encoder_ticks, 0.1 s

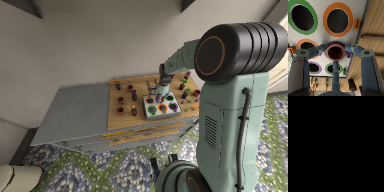R joints 0 23 106 2 42 24, 457 9 85, 0 3 -100, 90 -43 -2, 55, tips 0 -36 147, 30 17 147, -31 17 146. Torso joints 247. Base. Camera 48 198 668, 60 -10 -79, -16 -99 0
2045,2308,3253,2075,2529,2318,55,0,-36,147,30,17,147,-31,17,146,247,0,0,2048

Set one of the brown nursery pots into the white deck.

2040,2288,3237,2073,2565,2325,72,0,-44,146,38,22,146,-38,21,146,247,0,0,2048
